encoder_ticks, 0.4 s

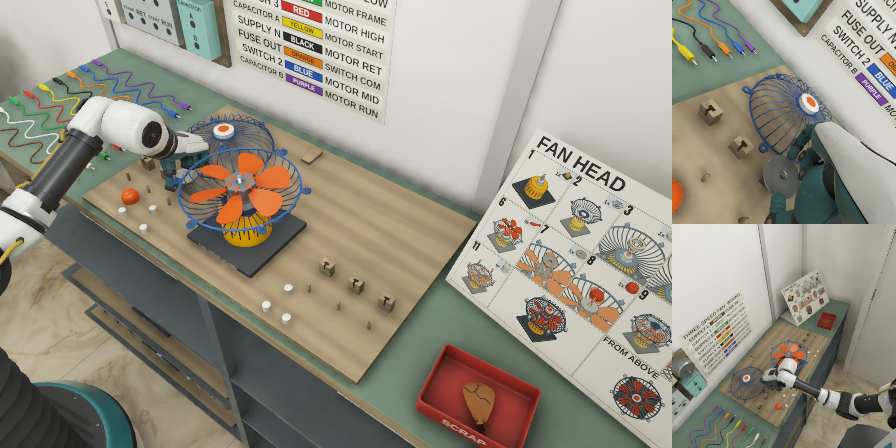R joints 17 11 91 14 -71 -5, 536 -289 47, 0 0 -100, 100 9 0, 27, tips 16 18 107, 16 76 108, 6 45 63, -10 42 56, -22 42 51. Torso joints 450. Base. Camera -34 -890 731, 62 29 -72, 44 -90 1
2242,2171,3084,2203,1238,1994,27,16,18,107,16,76,108,6,45,63,-10,42,56,-22,42,51,450,0,0,2048

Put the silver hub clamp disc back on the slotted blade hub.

2256,2218,3162,2251,1153,2023,12,16,22,106,16,70,106,6,45,63,-10,42,56,-22,42,51,450,0,0,2048
